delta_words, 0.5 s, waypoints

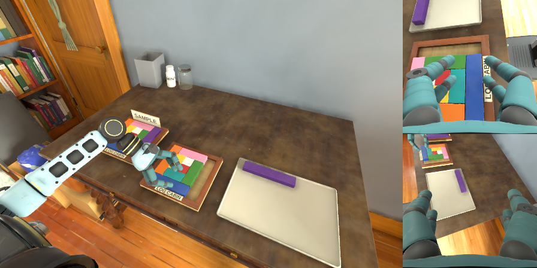R 466 238 226, -51 60 61, 68 -14 72, 112, tips 19 -66 131, 19 66 131, -19 66 131, -19 -66 131. L -94 506 361, 70 69 -20, -42 17 -89, 45, tips 19 30 131, 19 -30 131, -19 -31 131, -19 30 131. Base. Camera 582, 0 67 74, 100 0 0

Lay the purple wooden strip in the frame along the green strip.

R right 1 L right 191 up 25 away 34 tipnear 5 tipleft 2 close 1t500500500i500500500m500500499r500500500 B500500500
